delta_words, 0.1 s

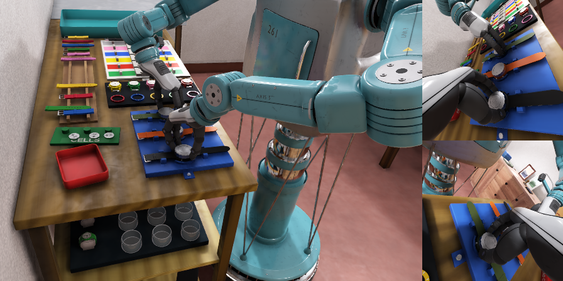R -73 460 786, 0 100 0, 77 0 -64, 37, tips 17 21 124, 24 72 125, 6 73 125. L -14 462 616, 0 100 -1, 77 0 -64, 37, tips 14 -21 124, 24 -73 125, 7 -73 125. Base. Camera 1297, 6 57 82, 99 -11 0

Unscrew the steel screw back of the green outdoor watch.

R right 1 near 1 ccw 9 close 13t500500500m500500499 L left 1 near 1 ccw 10 close 13t500500500i500500500 B500500500
